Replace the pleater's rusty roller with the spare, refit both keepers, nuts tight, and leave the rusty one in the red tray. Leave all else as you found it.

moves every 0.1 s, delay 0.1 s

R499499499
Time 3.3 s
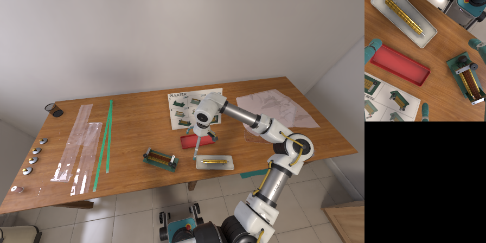C555 R526682336500600500402500479175t500404700i583548700m417548700e607622302

R495497497500499500500t500506500i495497500m505497500
R488493494500496500500t500512500i490494500m510494500
R476495488501494500500t500512500i490494500m510494500
R463501483501492500500t500511500i491495500m509495500
R453509479500491500500t500511500i490495500m510495500
R448515478500491500500t500511500i491495500m510495500
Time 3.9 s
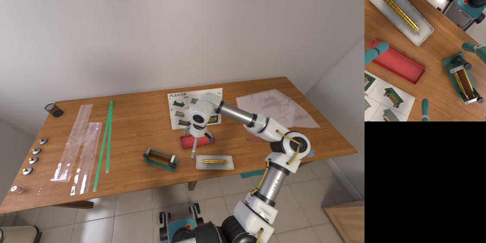C555 R520681333500600500403500474151t500418700i571541700m429541700e603620304

R448519477500491500500t500511500i491495500m509495500
R449522477500492500500t500511500i491494500m509494500e464498518
R451525477500492500500t500511500i491494500m509494500e462501518
R452529478500492500500t500511500i490494500m510494500e461502517
R455533480500492501500t500511500i490495500m510495500
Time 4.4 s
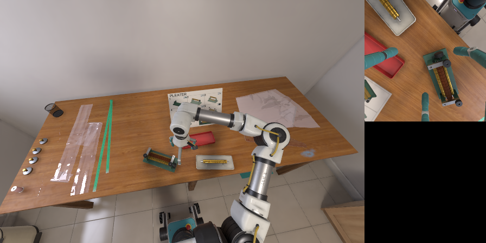C555 R498690324501600500408501461112t500439700i555531700m446531700e583618314

R458537481500492501500t500511500i490495500m510494500
R468538484500493501500t500512500i490494500m510494500
R478536489500494501500t500512500i490494500m510494500
R488527494t500512500i490494500m510494500
R495515497t500512500i490494500m511494500
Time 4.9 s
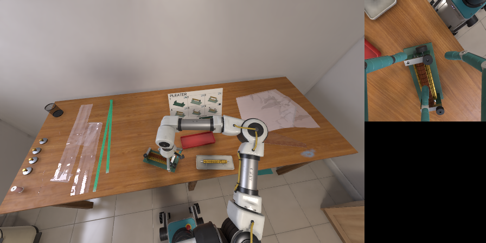C555 R485704318501600500412501452079t500456700i540523700m460523700e573622319

Rt500512500i489494500m511494500
Rt500506500i490494500m509495500
Rt500504500i495497500
Rt500503499i498499499m503498499
Rt500510498i491495497m510494497
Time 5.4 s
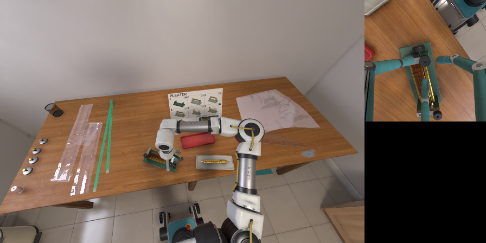C555 R484708317500600500413500451046t500470700i526515700m474515700e572624320

Rt500501500i499499500m501500500
R499499498
R498498498t500495501
Rm498501500
hold
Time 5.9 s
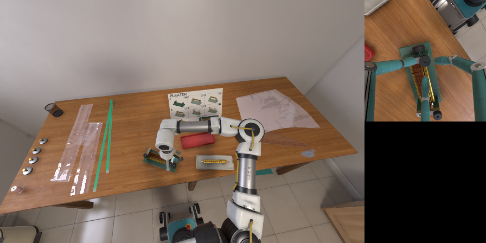C555 R483708317500600500413500451042t500473700i524514700m476514700e571624320

hold
R500500499
R500507499
R500515500
R500520500500500499500
R500520499
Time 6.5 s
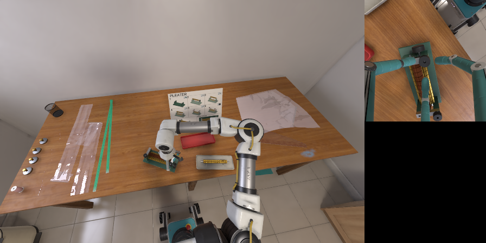C555 R483710317500600500413500451043t500472700i524514700m476514699e571625320

R500518499
R499515498
R499510499
R499505499
hold
